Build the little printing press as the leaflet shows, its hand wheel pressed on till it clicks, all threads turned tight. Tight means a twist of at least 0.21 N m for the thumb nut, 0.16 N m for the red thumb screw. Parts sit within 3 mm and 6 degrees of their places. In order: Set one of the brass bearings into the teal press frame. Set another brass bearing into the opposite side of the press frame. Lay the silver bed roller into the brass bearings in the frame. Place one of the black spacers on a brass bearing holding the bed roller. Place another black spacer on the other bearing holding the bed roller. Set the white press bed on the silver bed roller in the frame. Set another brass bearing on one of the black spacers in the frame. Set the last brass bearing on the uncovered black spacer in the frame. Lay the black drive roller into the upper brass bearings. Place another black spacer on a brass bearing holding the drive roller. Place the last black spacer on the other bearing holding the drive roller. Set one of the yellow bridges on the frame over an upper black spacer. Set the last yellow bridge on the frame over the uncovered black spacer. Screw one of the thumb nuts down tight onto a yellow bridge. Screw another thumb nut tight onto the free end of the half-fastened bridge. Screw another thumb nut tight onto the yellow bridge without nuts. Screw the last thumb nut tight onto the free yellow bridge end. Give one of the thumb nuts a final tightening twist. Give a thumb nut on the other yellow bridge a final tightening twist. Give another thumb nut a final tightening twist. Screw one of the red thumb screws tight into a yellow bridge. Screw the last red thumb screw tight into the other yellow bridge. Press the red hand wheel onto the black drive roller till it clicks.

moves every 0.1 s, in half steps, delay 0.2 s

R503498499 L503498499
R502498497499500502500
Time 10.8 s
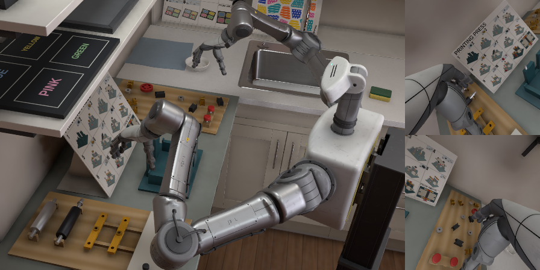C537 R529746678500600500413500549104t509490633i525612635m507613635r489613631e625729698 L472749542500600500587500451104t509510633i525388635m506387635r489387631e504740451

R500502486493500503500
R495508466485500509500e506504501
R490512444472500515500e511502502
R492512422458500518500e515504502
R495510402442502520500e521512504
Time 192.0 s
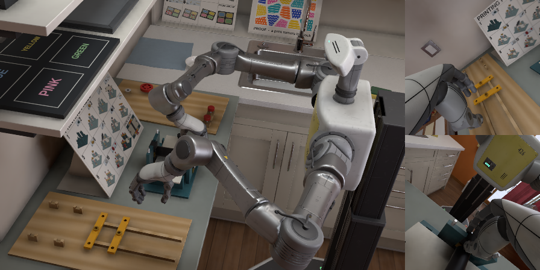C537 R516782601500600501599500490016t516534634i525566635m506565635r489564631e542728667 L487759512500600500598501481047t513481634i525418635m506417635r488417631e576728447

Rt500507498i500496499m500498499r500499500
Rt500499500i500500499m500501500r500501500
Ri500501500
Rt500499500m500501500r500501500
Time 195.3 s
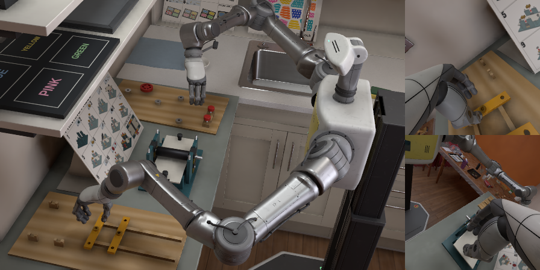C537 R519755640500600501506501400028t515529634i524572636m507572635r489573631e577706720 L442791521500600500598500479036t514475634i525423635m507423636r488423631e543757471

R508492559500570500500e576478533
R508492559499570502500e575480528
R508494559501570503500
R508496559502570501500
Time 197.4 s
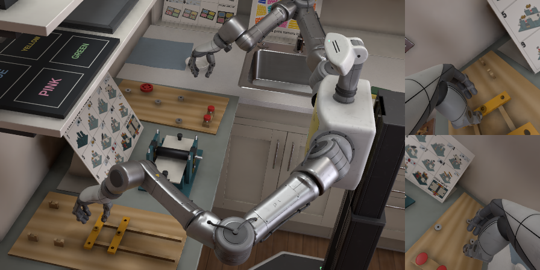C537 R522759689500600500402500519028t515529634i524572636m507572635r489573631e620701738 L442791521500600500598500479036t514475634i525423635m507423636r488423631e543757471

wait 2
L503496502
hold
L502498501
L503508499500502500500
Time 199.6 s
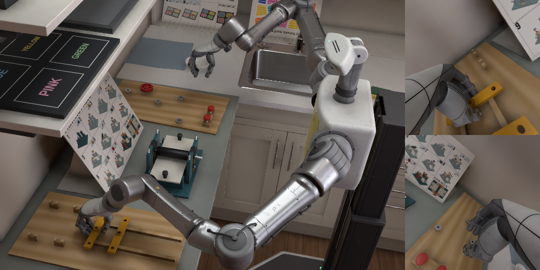C537 R522759689500600500402500519028t515529634i524572636m507572635r489573631e620701738 L443804521500600500598500478026t515470634i525428635m507429635r489428631e545764472

Lt500501500i500504500m500499500r500505500
Li500504500m500499500r501500500
Lt501492498i500502499m500503499r500501500
Lt502480494i499506497m500507498r500502499
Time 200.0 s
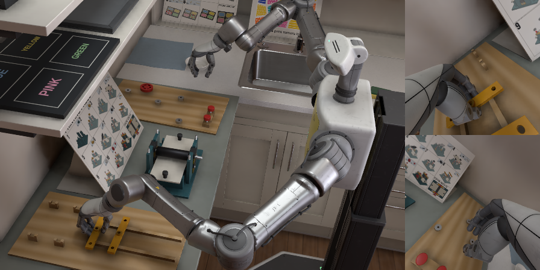C537 R522759689500600500402500519028t515529634i524572636m507572635r489573631e620701738 L443804522500600500598500478020t515468635i525432635m507432636r488434632e545764472

Lt503472490i498512496m499509497r500504499
Lt503472489i498514495r500505498
Lt503473490i498515495
Lt502474490m500509496
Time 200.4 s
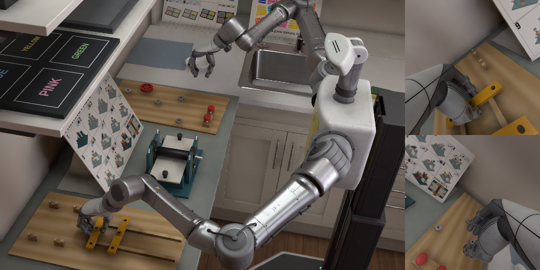C537 R522759689500600500402500519028t515529634i524572636m507572635r489573631e620701738 L443804521500600500598500478017t516466634i525432635m507433635r489434632e545764472

Lt502474490
Lt502474490
L503496499t502474490
L503484499t502473490m500508497
L502464501t502473490
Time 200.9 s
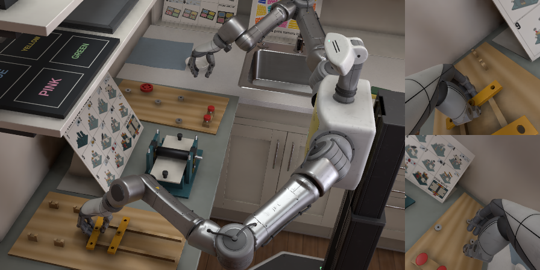C537 R522759689500600500402500519028t515529634i524572636m507572635r489573631e620701738 L443804521500600500598500478017t516466634i524432635m506433635r489435631e545764472

L504434505t502473490
L508410514t502474490
L520404539t502474490e480456509
L532412565t502474490
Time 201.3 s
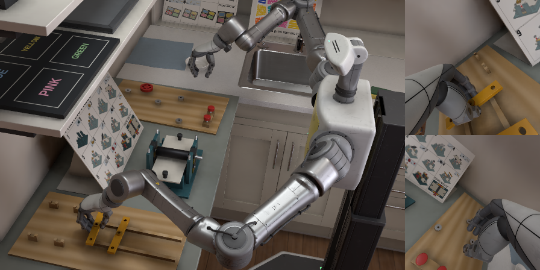C537 R522759689500600500402500519028t515529634i524572636m507572635r489573631e620701738 L443797522500600500598500478017t516466634i524432635m507433635r489435631e544761472

L540430587t502474490
L546446600t501474490
L550458605t501474490
L549462606t501474490
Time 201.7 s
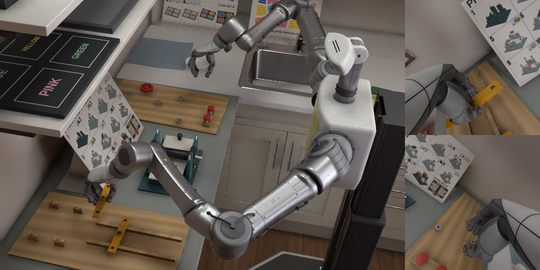C537 R522759689500600500402500519028t515529634i524572636m507572635r489573631e620701738 L448779534499600500598501478017t516466634i524432635m507433635r489435631e540754474

L551468607t501474490
L552470608498498499500t501474490
L552472608t501474490e460490567
L550476609t501474490
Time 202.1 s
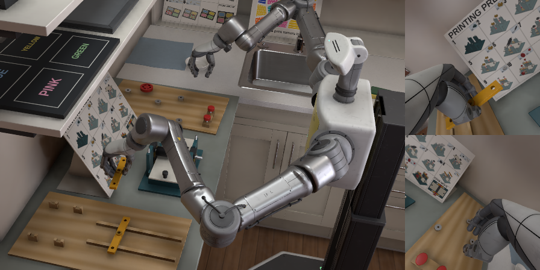C537 R522759689500600500402500519028t515529634i524572636m507572635r489573631e620701738 L458772557499600500598501478017t516466634i524432635m507433635r489435631e533753484

L551478607t501474490
L552482606t501474490
L552488606t501474490m499509496
L549496602t500474490
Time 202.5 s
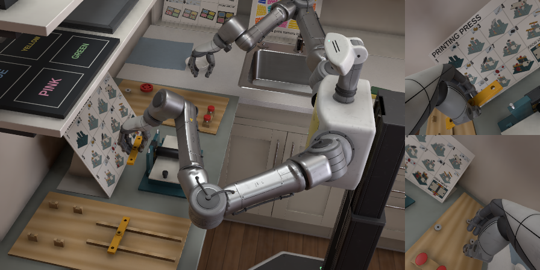C537 R522759689500600500402500519028t515529634i524572636m507572635r489573631e620701738 L469767580500600499598500480017t516466634i524432635m507433635r489435631e525751499

L543510586t500474490
L531520564t500474490e491510551
L519526533503500499500t500474490r500503499e497512527
L508522510t500474490
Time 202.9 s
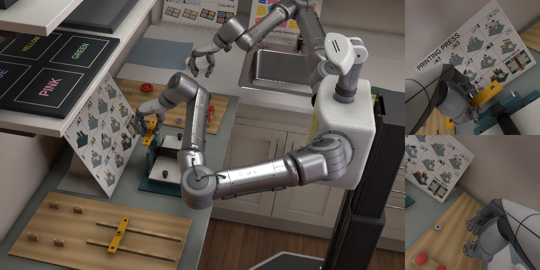C537 R522759690500600500402500519028t515529634i524572636m507572635r489573631e620701738 L479767602500600499598500479017t516466634i524432635m506434635r489435631e520752516

L502512497t500474490
Lt500474490
L502498497500500500500t500474490
L503498499t500474490
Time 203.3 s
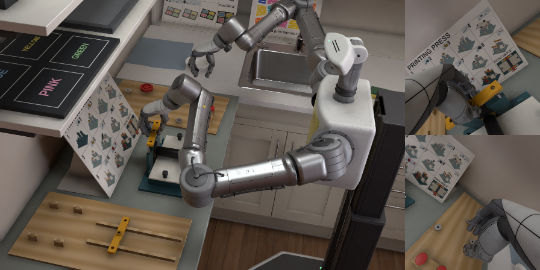C537 R522759689500600500402500519028t515529634i524572636m507572635r489573631e620701738 L481771607500600500598500480017t516466634i524432635m506434635r488435631e520754519

Lt499474490
R502498497 L501502498502504501500t499474490
L500506496502510501500t499474490
L500514496502512501500t499474490
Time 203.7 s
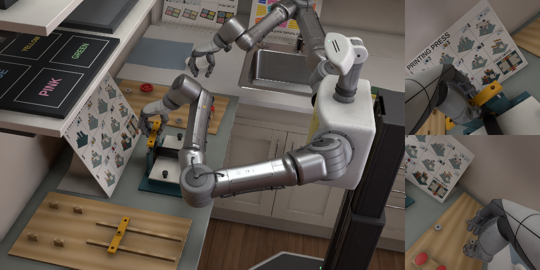C537 R522759690500600500402500519028t515529634i524572636m507572635r489573631e620701738 L481771607500600500598500480017t516466634i524432635m506434635r488435631e520754519

L500518496503510502500t499474490
L501520498t499474490
L501516498t499474490
L503510499t499474490
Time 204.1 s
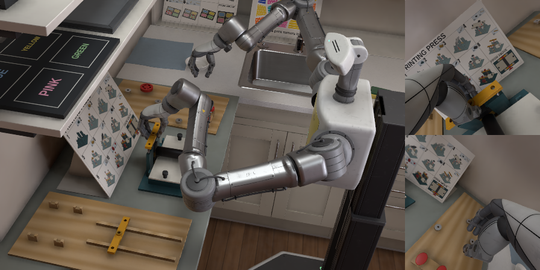C537 R522759689500600500402500519028t515529634i524572636m507572635r489573631e620701738 L480775607499600501596501472017t516466634i524432635m506434635r488435631e521757517

L504506498t498474490
Lt498474490
Lt498474490
Lt498474490
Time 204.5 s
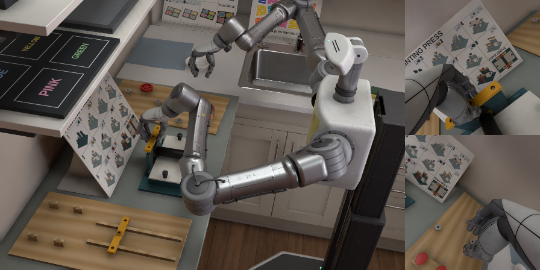C537 R522759689500600500402500519028t515529634i524572636m507572635r489573631e620701738 L480778607499600502596502472017t516466634i524432635m506434635r488435631e521759516

Lt498474490
Lt498474490
Lt498474490
L500498496t497474490
Lt497474490
Lt497474490
Lt497474490
Lt497474490
Lt497474490
L502502497t497474490
L502508497t497474490
